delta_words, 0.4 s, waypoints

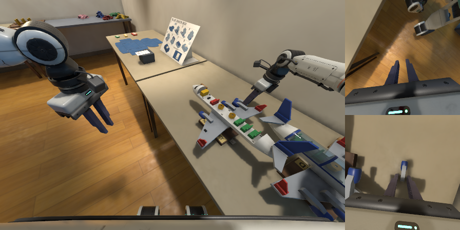R 416 442 481, -10 98 14, 82 0 58, 31. L -234 332 238, 0 100 0, -25 0 -97, 23. Base. Head 0 49. Camera 475, 0 75 66, 100 0 0

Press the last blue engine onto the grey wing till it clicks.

R right 0 close 31 L right 0 B500500500 E500500
